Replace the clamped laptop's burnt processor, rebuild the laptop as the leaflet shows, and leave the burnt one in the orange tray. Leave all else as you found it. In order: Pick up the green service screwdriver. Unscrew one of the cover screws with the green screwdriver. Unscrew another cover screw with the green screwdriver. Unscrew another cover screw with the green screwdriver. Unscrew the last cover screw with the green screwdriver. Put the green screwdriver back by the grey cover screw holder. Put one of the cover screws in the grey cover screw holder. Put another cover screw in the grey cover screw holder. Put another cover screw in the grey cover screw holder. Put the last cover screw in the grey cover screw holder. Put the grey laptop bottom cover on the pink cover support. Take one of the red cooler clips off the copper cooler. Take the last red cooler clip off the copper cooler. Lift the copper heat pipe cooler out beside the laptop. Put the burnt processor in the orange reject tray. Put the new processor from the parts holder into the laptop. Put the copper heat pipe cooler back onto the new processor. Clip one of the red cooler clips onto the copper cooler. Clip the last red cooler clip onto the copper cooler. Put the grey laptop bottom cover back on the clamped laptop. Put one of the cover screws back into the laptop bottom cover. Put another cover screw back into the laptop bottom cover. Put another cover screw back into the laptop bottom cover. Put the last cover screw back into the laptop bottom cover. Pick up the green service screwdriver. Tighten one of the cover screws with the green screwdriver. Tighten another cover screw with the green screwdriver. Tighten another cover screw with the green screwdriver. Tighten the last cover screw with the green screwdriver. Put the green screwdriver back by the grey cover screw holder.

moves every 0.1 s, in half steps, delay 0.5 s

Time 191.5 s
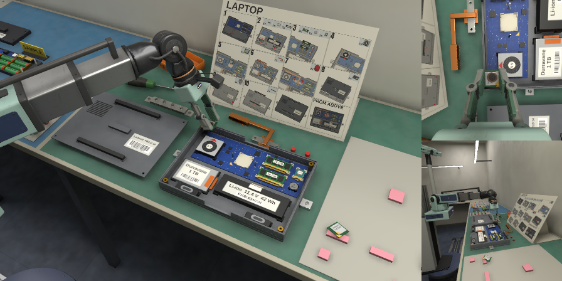C548 R488688441537591480452500412026e447638438

R447502669
R470500674
R489500676
R502500676
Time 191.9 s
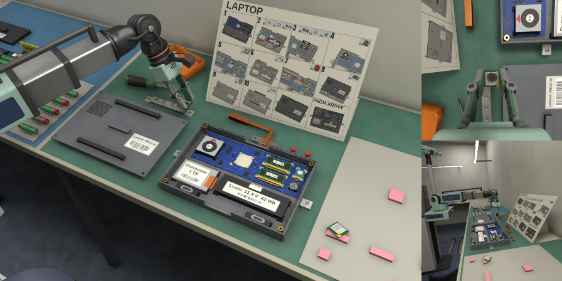C548 R471688463537591480452500412026e432637456

R509502671
R509508649
R510512617
R506512574
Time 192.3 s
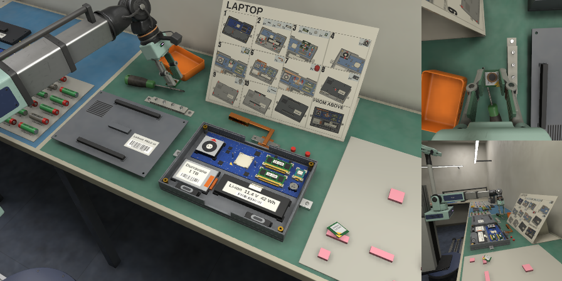C548 R463688489537591480452500412026e425638479

R503508538
hold
hold
hold
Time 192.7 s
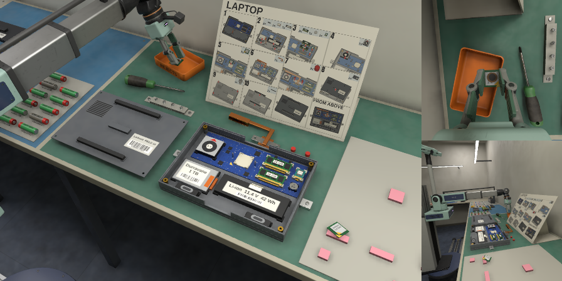C548 R464688514537591479452500412026e427638504

hold
R500528500
R500552500
R500562500
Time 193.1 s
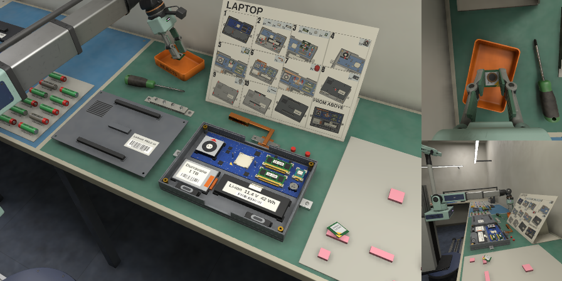C548 R464690521537591480452500412026e429639512

R500550500
R500532500
R500518500500500500510
R500508500500500500505
hold
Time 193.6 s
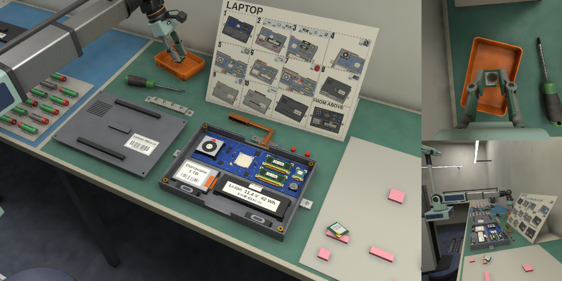C548 R464693521537591480452500412026e429641512

hold
hold
hold
R500468494503504499500
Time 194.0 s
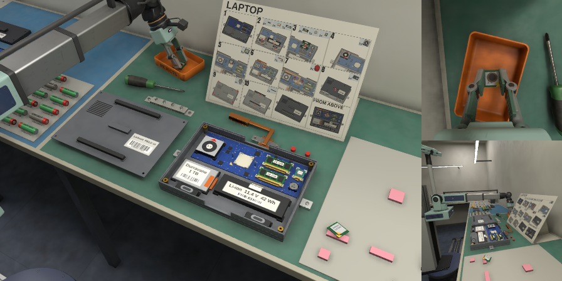C548 R464700521537591480452500412026e429647512

R499440487503510497500
R496426468508522497500
R495438450513534495500
R494460432520546493500
R494478417524556490500
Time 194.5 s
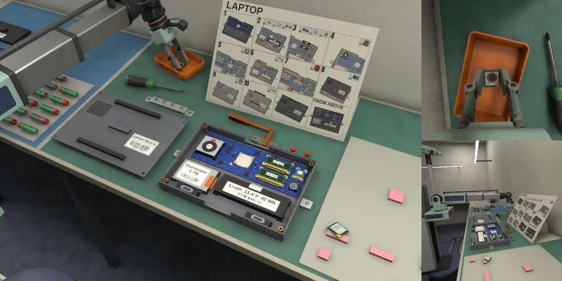C548 R464700521537591480452500412031e429648512

R490490394531574487500
R490496368538592486500
R492498347546608484500
R502500336549616481500
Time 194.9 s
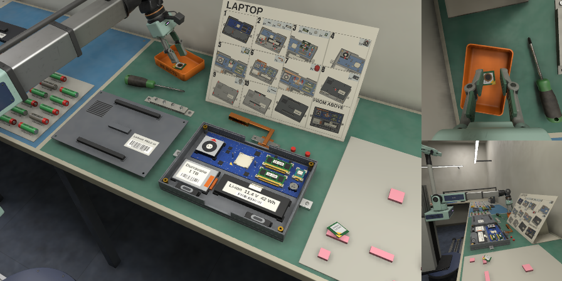C548 R464690516536591480442505419031e428640509

R517500334549624481500
R534500336551626482500
R553500347548626483500
R564500362545618486500
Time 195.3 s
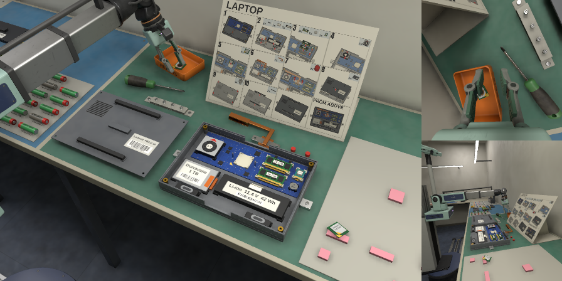C548 R463688500535592481416521450031e427637494

R564500388538600488500
R560500413530582491500
R563500422527574492500
R572500422527576492500
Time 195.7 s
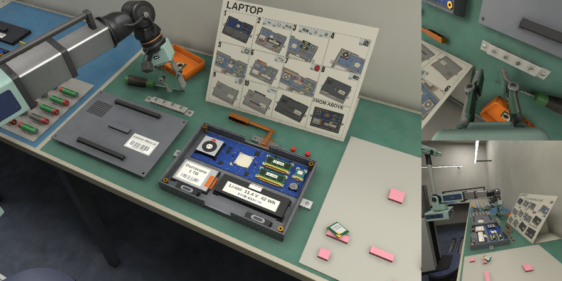C548 R466688474532593485408535518031e428636469

R588500409532590492500
R602500395534604491500
R611500384536614491500
R616500377538620492500
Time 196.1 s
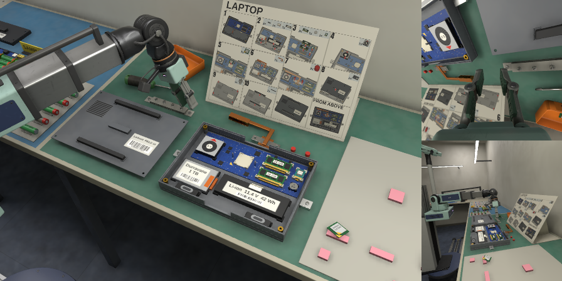C548 R475688456530594487434531569031e436636451

R619500376538622492500
R619500376537624494500
R619500376535624495500
R619500376535626495500
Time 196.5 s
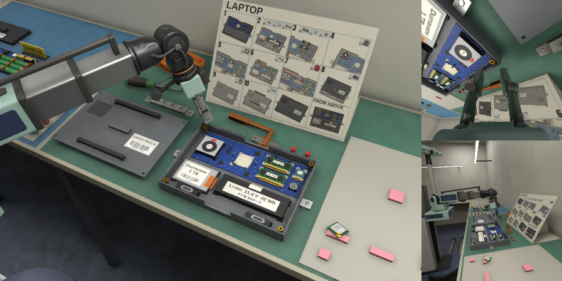C548 R489688442529595489476518595031e448635439

R619500376535626495500
R619500376534626497500
R617500376534624497500
R617500376534624497500
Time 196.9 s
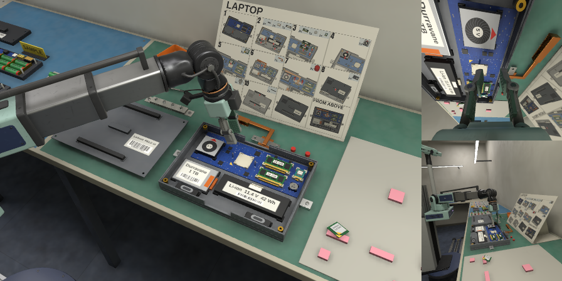C548 R507688423525596491540498592031e467635423

R619500376534626497500
R619500376534626497500
R617500380534622497500
R611500386532616496500
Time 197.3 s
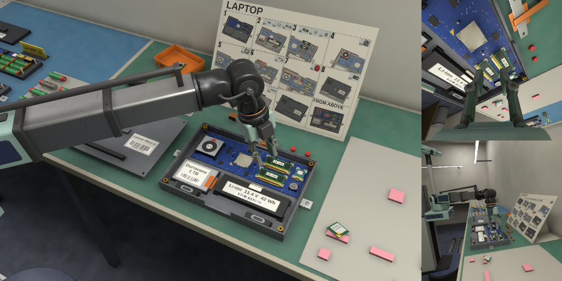C548 R523688407522597493584485553031e487634406

R596500401528600496500
R577504419523582497500
R557516441516560498500
R540528456512544498500
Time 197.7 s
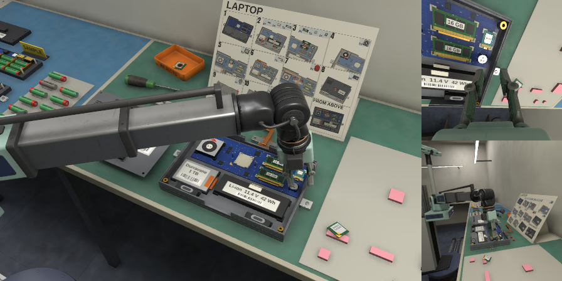C548 R542688388520598497597480486031e506634387

R523528475
R512518488503514499500
hold
hold
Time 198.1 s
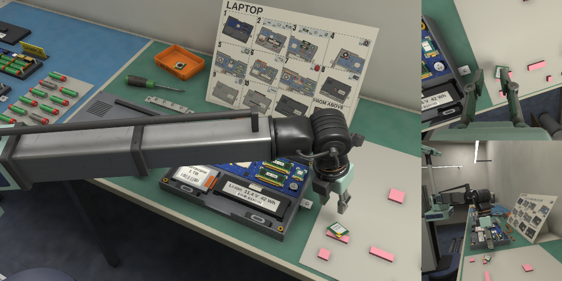C548 R559688370521598502570486430031e521634371

hold
hold
R500518496499500502500
R499534491498502504500
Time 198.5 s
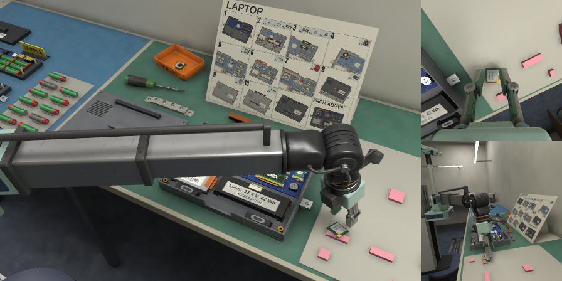C548 R563692366521598502559489420031e526637366

R499542491
R499536493
R498522495
hold
hold
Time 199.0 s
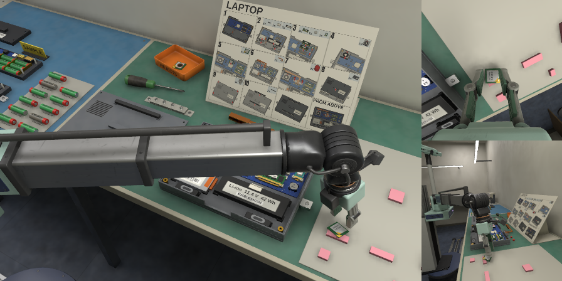C548 R563692366521598502558489420031e526638366

hold
R500502500500500500490
hold
hold
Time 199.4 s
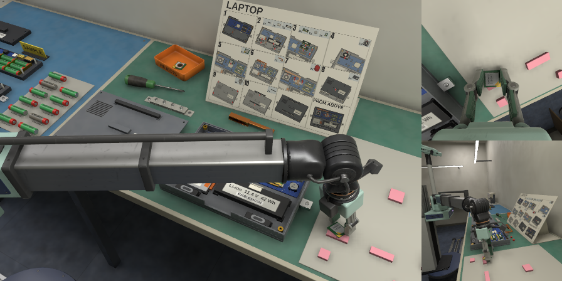C548 R563698364520598501558489419031e526643365

hold
hold
hold
R497478503497492501500
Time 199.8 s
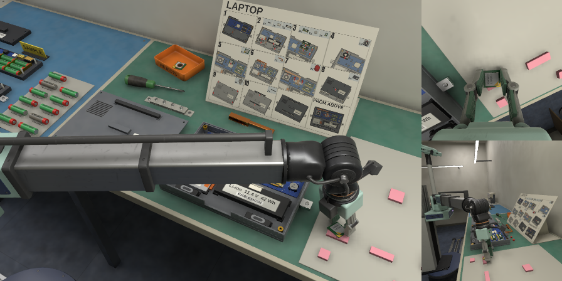C548 R563699364520598501558489419031e526643365

R493456506496482500500
R489446511491470501500
R486452514489460500500
R485470515487454501500
R482482516486450503500
R481490520486444503500
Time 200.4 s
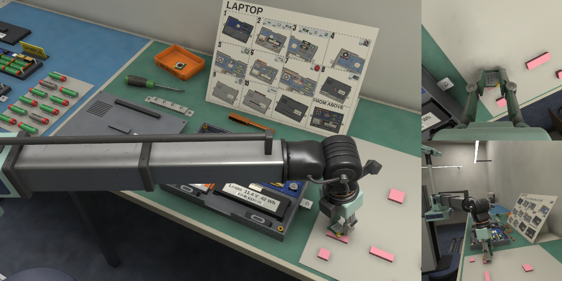C548 R562698364520598501559489420026e526643365

R477494523483436504500
R471496529477418503500
R464498535472400504500
R459500541468384504500
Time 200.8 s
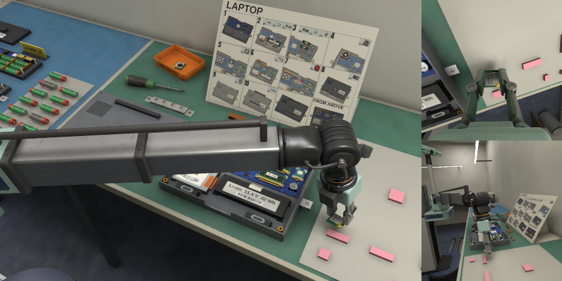C548 R560691366520598499574485435026e524636367

R456500542468374504500
R455500546465370505500
R455500544465368505500
R455500546465368507500
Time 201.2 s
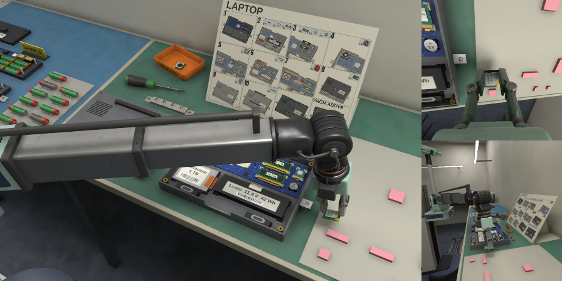C548 R557690369519598497590482461026e522635371

R455500546464368509500
R453500545463368511500
R453500545463368511500
R453500545462368512500
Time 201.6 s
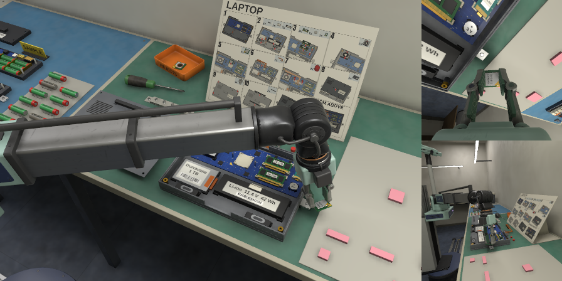C548 R550690377521598492592483535026e514635379

R453500545462370512500
R455500546462370514500
R455500546461370516500
R455500546458370517500
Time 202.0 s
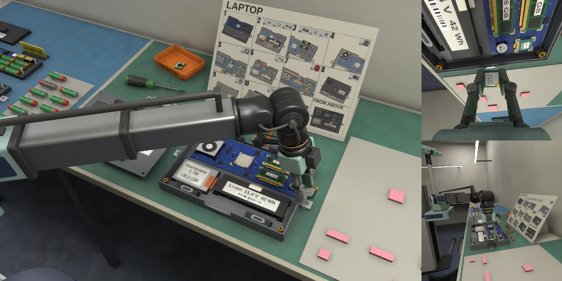C548 R544690383523597489555496584026e506636387

R455500546458370517500
R453500545457372519500
R453498545456372518500
R453498545456372518500
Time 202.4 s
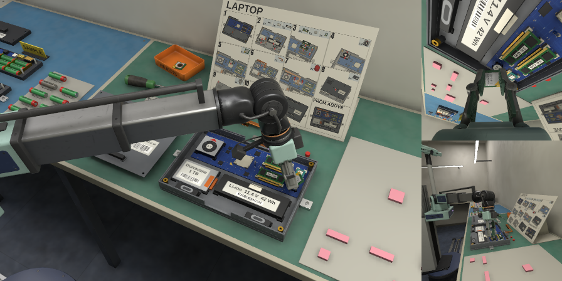C548 R535690391526596486479519596026e497636394

R455500546453372519500
R455500546453372519500
R455500544453376519500
R459500541458386517500
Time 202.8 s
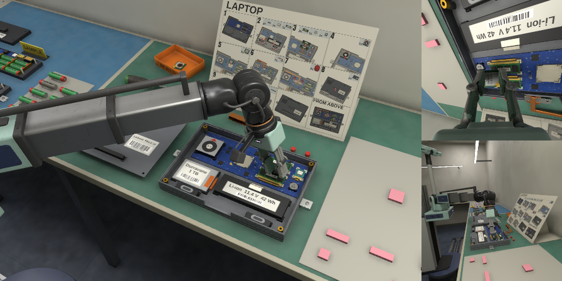C548 R528690398527595483422532554026e489637402

R464500535463398515500
R471502529470416514500
R477502523476432510500
R481506520479444509500
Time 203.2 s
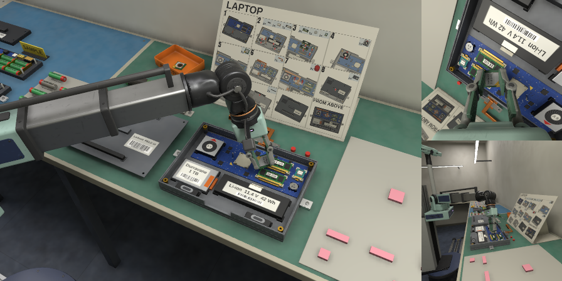C548 R521689405531593479405528484026e481637410

R482514518482450508500
R484528517484458506500
R488540512487466505500
R492536508
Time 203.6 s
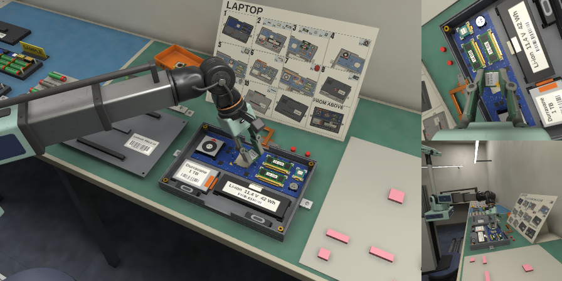C548 R516689411535591479426513434026e473638415

hold
hold
R498504499500498500500
hold
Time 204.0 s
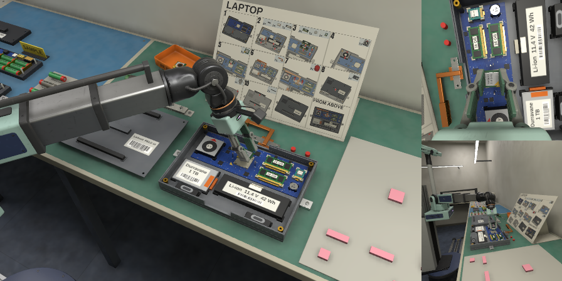C548 R513692413537591480446503416026e469640417

hold
R501502498
R501506498500502500500
R501508498
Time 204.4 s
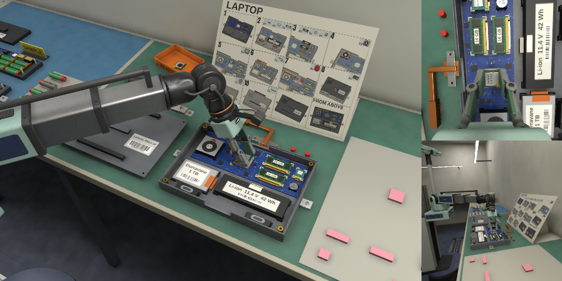C548 R512696414537591480452500413026e467644418

R500508500
R500506500
hold
hold
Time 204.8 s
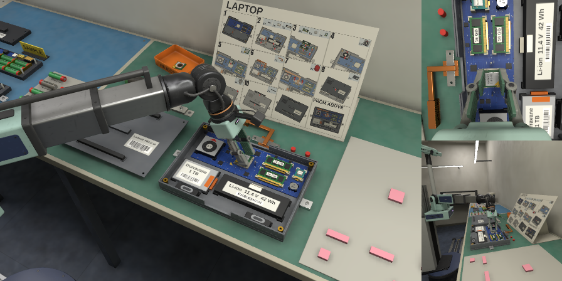C548 R512696414537591480452500412026e467644418

hold
R500500500500500500510
R500500500500500500505
hold
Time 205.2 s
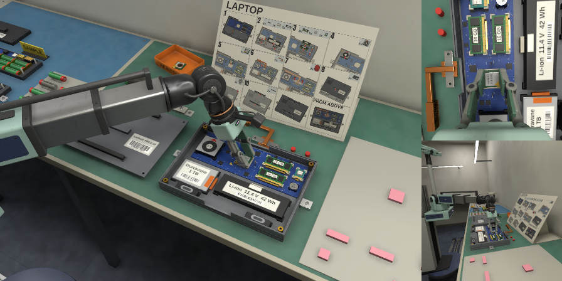C548 R512697414537591480451500413026e467645418

hold
hold
hold
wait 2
R505478504502508501500
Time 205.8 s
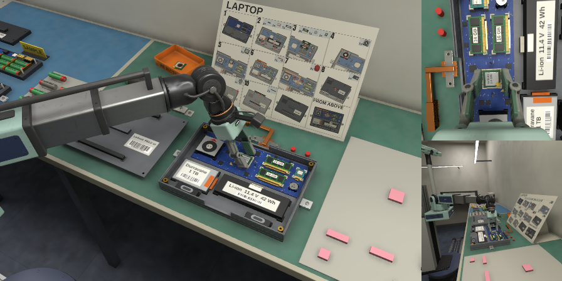C548 R512697414537591480451500413034e467645418

R509458510506520502500
R513452516509532504500
R517462522513542505500
R519476523512546507500
R521488526514552508495
R525494532518562510500
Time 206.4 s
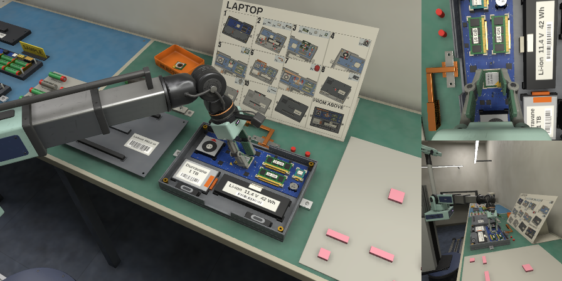C548 R513696414537591479450501414031e468645418

R531498541521576511500
R539498551529600514500
R548500561534618517500
R553500565536626517500
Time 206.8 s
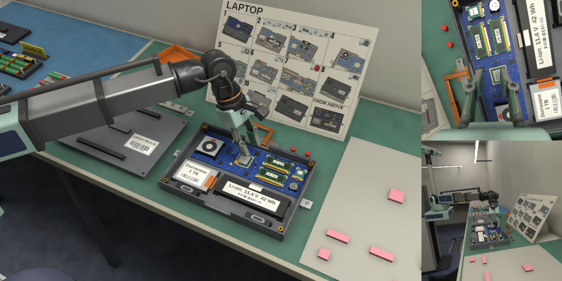C548 R515690417529593478432504426031e474638421

R549500564534622517500
R540500554529604514500
R532502542523582512500
R524514532518562510500
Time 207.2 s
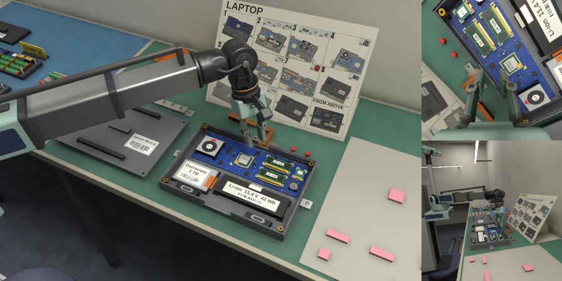C548 R519690422517596480411506455026e486636426

R520524524513546505500
R513522516509530504500
hold
hold
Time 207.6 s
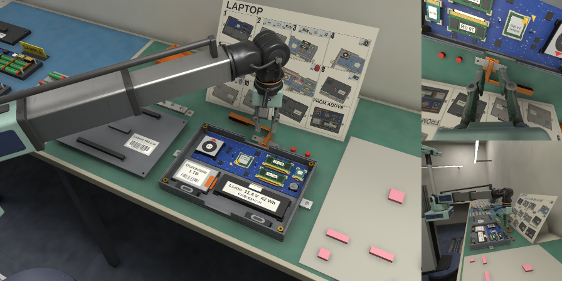C548 R527690433498600495403499524026e503634429

hold
R500502500
hold
R500504500500500500496
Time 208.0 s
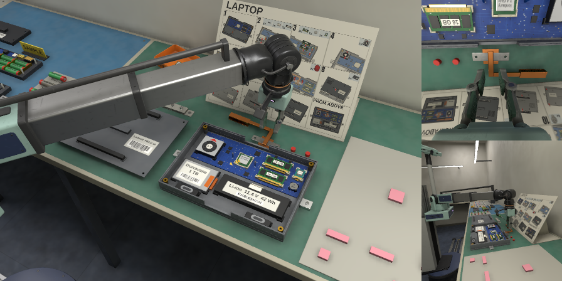C548 R530692437494600503412494547026e509636428

R500520500
R500538500
R500544500
R500540500
R500526500
hold
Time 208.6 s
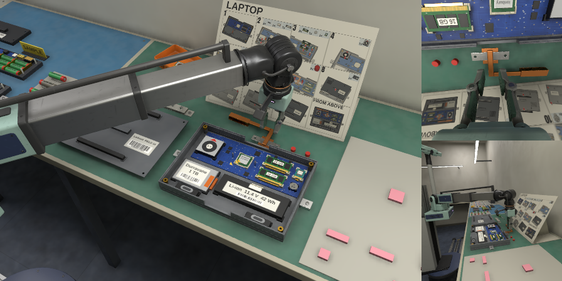C548 R530693437494600503413493548026e510637428

hold
hold
R500502500500500500478
hold
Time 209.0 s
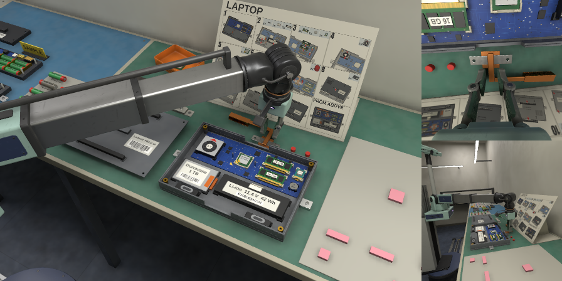C548 R530699437494600503413493548022e510642428

hold
hold
hold
hold
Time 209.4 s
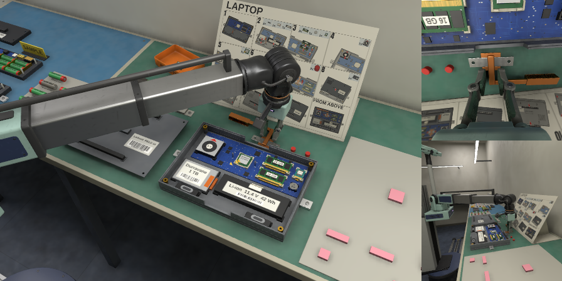C548 R530700437494600503413493548022e510644428

hold
hold
R500472500
R500446500
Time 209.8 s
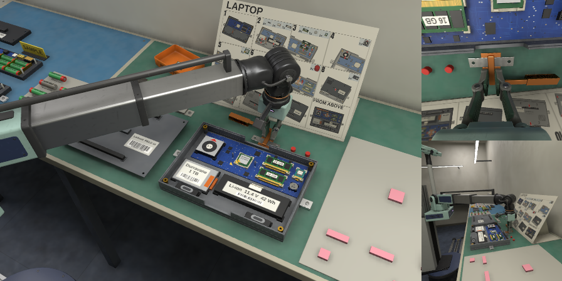C548 R530701437494600503413493548011e510644428

R498424499
R494422493
R475442472499500497500
R451466447496500494500
R426486423495500491500
R415500412495500491500
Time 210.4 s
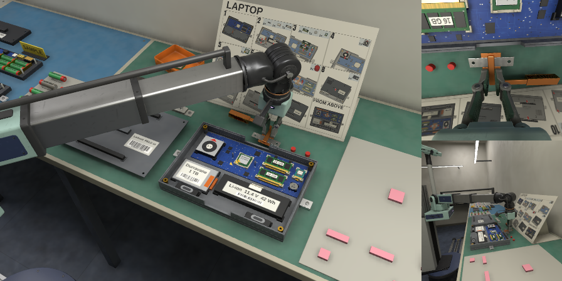C548 R530696437494600503413493548011e510641428

R427520422496500494500
R446534443
R470534468
R486522486498500499500
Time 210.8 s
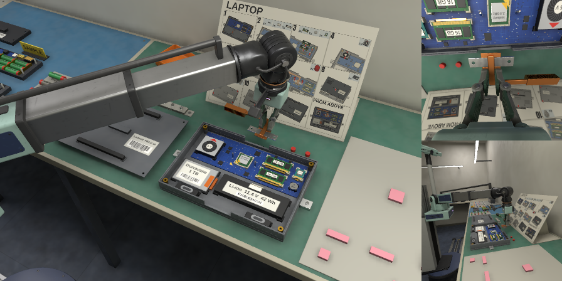C548 R526687432496600502412495548011e506632425

hold
hold
hold
hold
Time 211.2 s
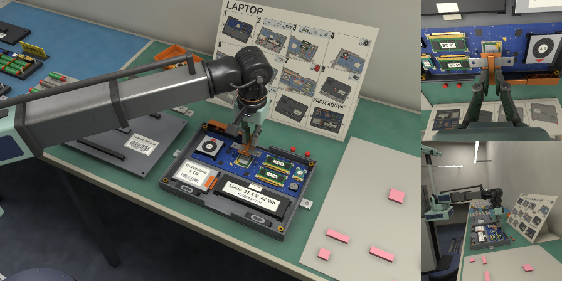C548 R515690421499600500412499548011e492634415

R500506500
R500514500
R500518500
R500520500
R500518500
R500516500
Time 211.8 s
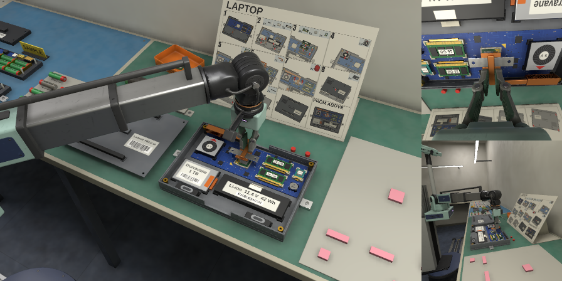C548 R514692420500600500412500548011e490637414

hold
R500506500
hold
hold
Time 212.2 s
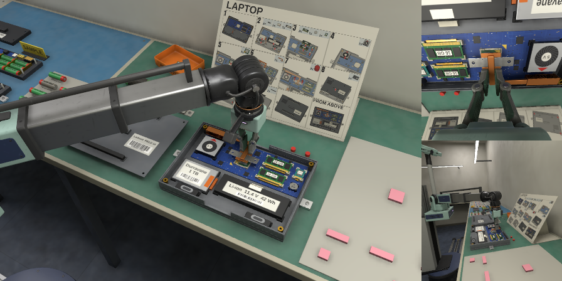C548 R514694420500600500412500548011e490638414

hold
R500502500500500500511
hold
hold
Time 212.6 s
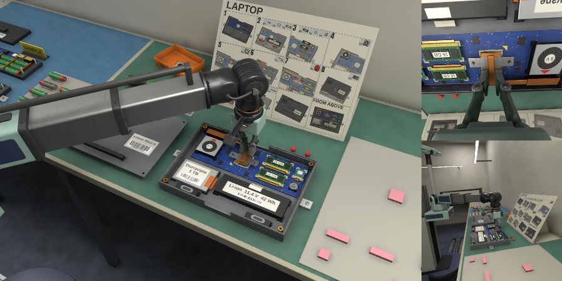C548 R514697420500600500412500548011e490640414

hold
hold
hold
R506482500500508500500
R514464502500518500500
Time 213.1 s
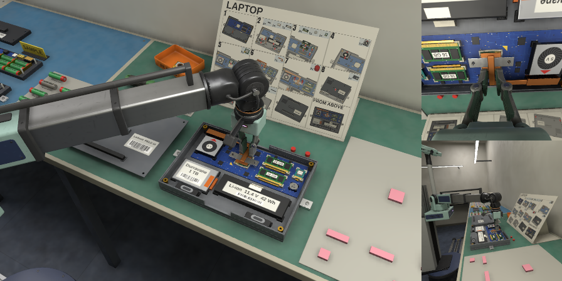C548 R514697420500600500412500548021e490640414

R523458503500532500500
R528466505500540500500
R531480504500546500500
R534488506500550500504
R543494505500564500500
R553498507500578500500
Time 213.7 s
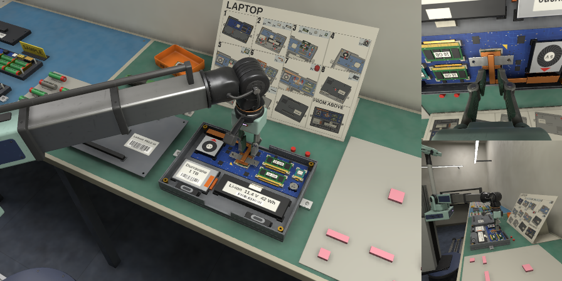C548 R515696420500600500413500550022e491639414

R570500510500600500500
R580500512500616500500
R580500512500618500500
R573500511500608500500
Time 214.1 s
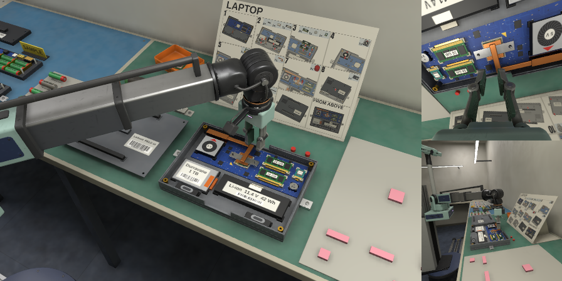C548 R519690421500600500428500569023e495635415

R559500509500590500500
R547502507498572499500
R539506505498558499500
R534512506500550500500
